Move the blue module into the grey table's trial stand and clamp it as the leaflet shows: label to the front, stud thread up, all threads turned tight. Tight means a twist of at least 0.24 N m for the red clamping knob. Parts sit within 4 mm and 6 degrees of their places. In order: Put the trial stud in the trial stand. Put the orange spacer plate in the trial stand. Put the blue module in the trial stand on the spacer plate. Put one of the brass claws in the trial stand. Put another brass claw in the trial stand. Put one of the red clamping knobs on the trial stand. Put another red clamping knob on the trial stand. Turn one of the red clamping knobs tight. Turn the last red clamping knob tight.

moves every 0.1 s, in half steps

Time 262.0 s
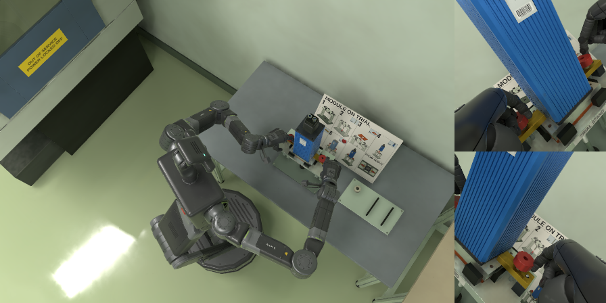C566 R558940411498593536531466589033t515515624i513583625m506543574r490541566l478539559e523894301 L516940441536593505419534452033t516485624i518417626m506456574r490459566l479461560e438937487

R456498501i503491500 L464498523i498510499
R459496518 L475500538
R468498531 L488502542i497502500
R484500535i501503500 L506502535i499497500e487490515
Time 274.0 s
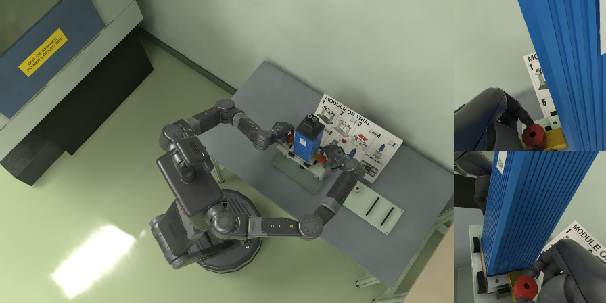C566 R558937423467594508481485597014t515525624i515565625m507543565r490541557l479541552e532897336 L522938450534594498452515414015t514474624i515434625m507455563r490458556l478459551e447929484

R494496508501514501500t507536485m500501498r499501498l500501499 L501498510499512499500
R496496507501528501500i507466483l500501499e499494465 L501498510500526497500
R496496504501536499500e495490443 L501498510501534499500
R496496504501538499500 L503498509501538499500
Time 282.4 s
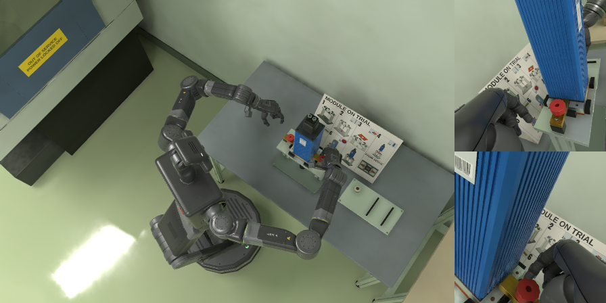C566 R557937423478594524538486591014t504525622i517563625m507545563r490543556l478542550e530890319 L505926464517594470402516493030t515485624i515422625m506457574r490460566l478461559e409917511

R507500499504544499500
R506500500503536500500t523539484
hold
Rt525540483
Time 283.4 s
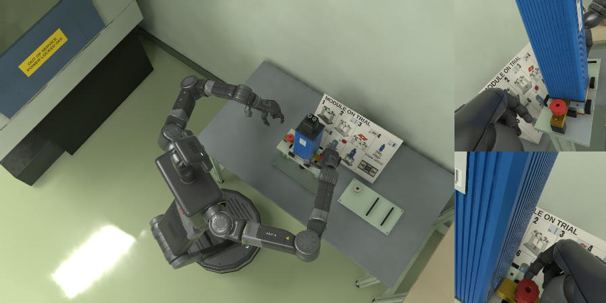C566 R558937423482594528554485583017t502523623i518564626m507545563r490543556l478542550e529883316 L505926464517594470402516493030t515485624i515422625m506457574r490460566l478461559e409917511

R503500500503504500500t501499500i500502500
R499498499t500499500i500503500
Rt505494501i499509500m500499504r500500503l500498503
Rt510491501i498511500m500499506r500499504l500499503
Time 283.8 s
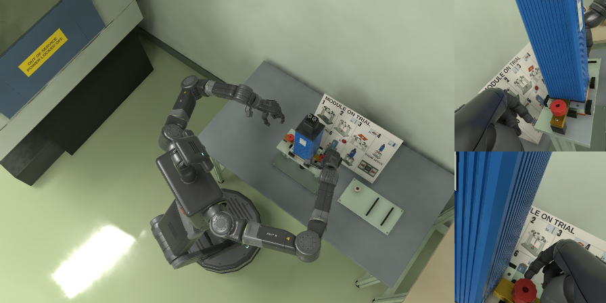C566 R558937423483594530555484582021t503520623i518568626m507545563r490542556l478542551e528883316 L505926464517594470402516493030t515485624i515422625m506457574r490460566l478461559e409917511

R497498500t510493502m499500507r500498507l501498506
Rt507498501m499500506l501499503
Ri499502500m500500505r500500504l501498503
Rt502502500m500499504r500500502l501499503
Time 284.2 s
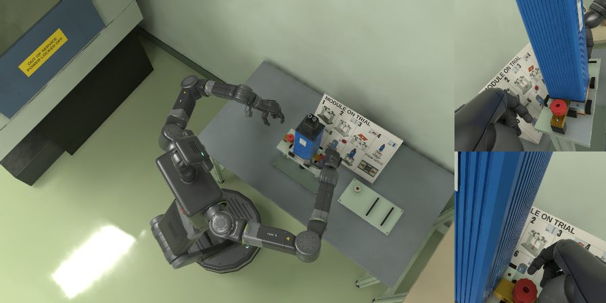C566 R558937423483594530555484582031t514515624i516577626m506544572r490541563l479539556e528883316 L505926464517594470402516493030t515485624i515422625m506457574r490460566l478461559e409917511

Rr500500502
Rl500500502
Rr500500502
R497498497l500500501
R496496496
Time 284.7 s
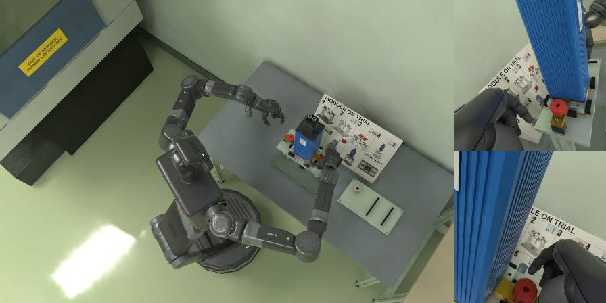C566 R558938423483594530555484582030t515515624i515578626m506543574r490541566l479539559e528883316 L505926464517594470402516493030t515485624i515422625m506457574r490460566l478461559e409917511

R496492493
R497480494
R499466493
R502454487
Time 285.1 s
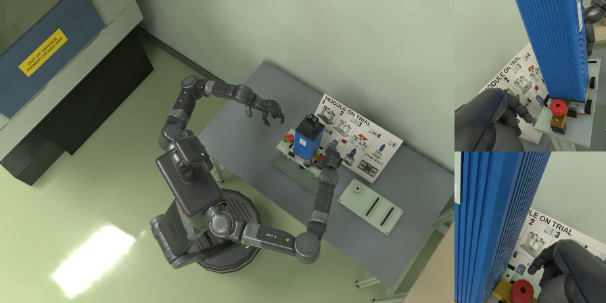C566 R558934422483594530555484582030t515515624i515578626m506543574r490541566l479539559e528883314 L505926464517594470402516493030t515485624i515422625m506457574r490460566l478461559e409917511

R503450477e490484479
R502458459e485486464
R498470441
R496484424
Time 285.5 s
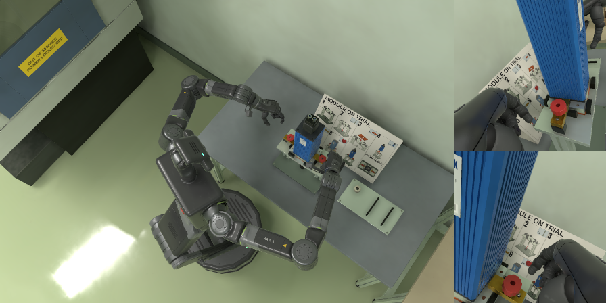C566 R559927413483594530555484582030t515515624i515578626m506543574r490541566l479539559e525880308 L505926465517594470402516493030t515485624i515422625m506457574r490460566l478461559e409917511

R496492418
R494496425
R494498445
R495498469
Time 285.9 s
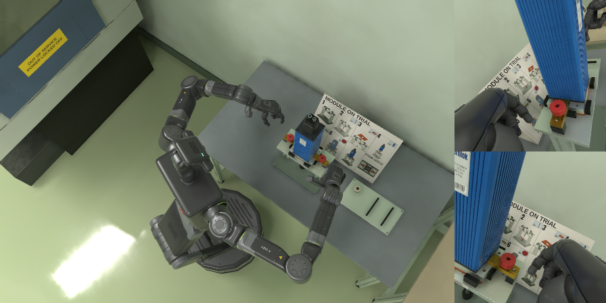C566 R558926400483594530555484582030t515515624i515578626m506543574r490541566l479539559e520883296 L505926464517594470402516493030t515485624i515422625m506457574r490460566l478461559e409917511

hold
R499498499
hold
hold
hold
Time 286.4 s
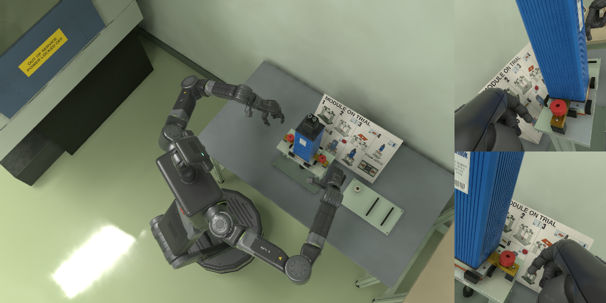C566 R558926399483594530555484582030t515515624i515578626m506543574r490541566l479539559e519884295 L505926464517594470402516493030t515485624i515422625m506457574r490460566l478461559e409917511

hold
R496498499
hold
hold
hold
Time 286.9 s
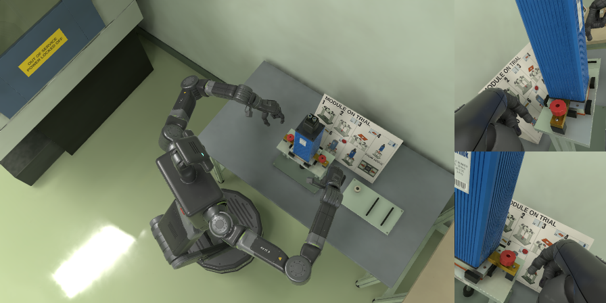C566 R558926399483594530555484582030t515515624i515578626m506543574r490541566l479539559e519884295 L505926464517594470402516493030t515485624i515422625m506457574r490460566l478461559e409917511

hold
hold
hold
hold
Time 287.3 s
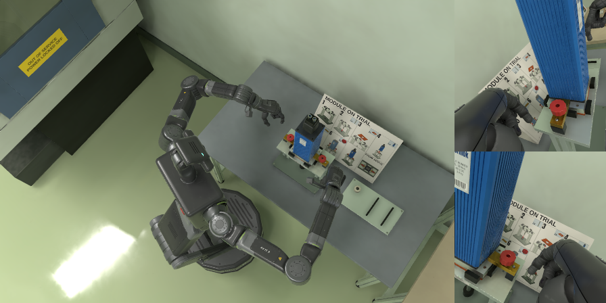C566 R558926399483594530555484582030t515515624i515578626m506543574r490541566l479539559e519884295 L505926464517594470402516493030t515485624i515422625m506457574r490460566l478461559e409917511

hold
hold
hold
hold
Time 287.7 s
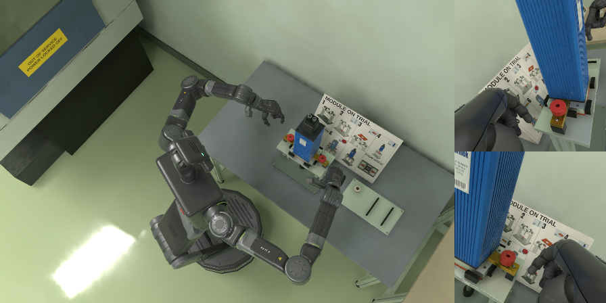C566 R558926399483594530555484582030t515515624i515578626m506543574r490541566l479539559e519884295 L505926464517594470402516493030t515485624i515422625m506457574r490460566l478461559e409917511

done
